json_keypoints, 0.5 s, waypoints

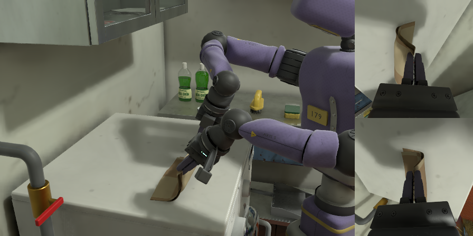R 335 -206 944, 17 -38 -91, -65 65 -39, 2. L 466 -71 943, 40 -55 -73, 57 -47 67, 2. Camera 813 580 1358, -42 -83 -37, -89 46 -2
{"right": {"points": [315.4, -159.7, 1052.5, 342.6, -212.9, 947.9, 328.3, -198.7, 939.2]}, "left": {"points": [417.9, -4.1, 1030.8, 472.3, -75.9, 950.6, 459.7, -65.5, 935.9]}}

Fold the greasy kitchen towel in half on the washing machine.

{"right": {"points": [261.9, -95.1, 981.2, 295.5, -164.4, 888.7, 283.2, -153.0, 877.8]}, "left": {"points": [373.7, 35.9, 974.9, 427.4, -30.9, 890.2, 414.3, -19.7, 876.0]}}
